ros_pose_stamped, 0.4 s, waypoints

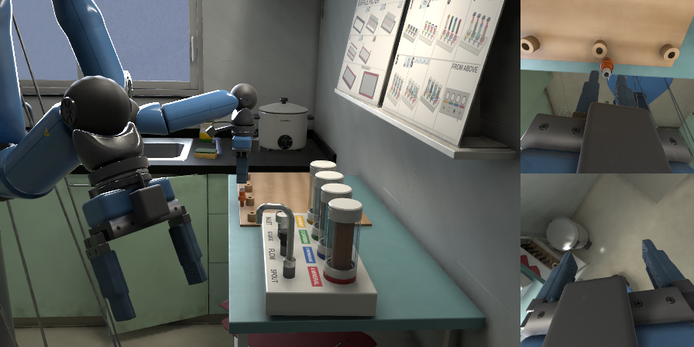R 377 -486 201, 34 -32 -88, -68 -73 0, 94. L 489 297 96, 0 0 -100, -12 -99 0, 25. Base. Camera 455 -972 486, 6 96 -28, 100 -6 2
right_pose: {position: {x: 0.3768, y: -0.4856, z: 0.2008}, orientation: {x: 0.903, y: -0.354, z: 0.225, w: 0.090}}
right_gripper: {position: 0.0940}
left_pose: {position: {x: 0.4888, y: 0.2967, z: 0.0962}, orientation: {x: -0.998, y: 0.062, z: 0.002, w: 0.002}}
left_gripper: {position: 0.0245}
base: {forward: 0.0000, left: 0.0000, turn_left: 0.000}

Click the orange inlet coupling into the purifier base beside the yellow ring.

right_pose: {position: {x: 0.3769, y: -0.4857, z: 0.2007}, orientation: {x: 0.903, y: -0.354, z: 0.225, w: 0.090}}
left_pose: {position: {x: 0.4889, y: 0.2967, z: 0.0561}, orientation: {x: -0.998, y: 0.062, z: -0.001, w: -0.001}}
base: {forward: -0.0001, left: 0.0000, turn_left: 0.000}
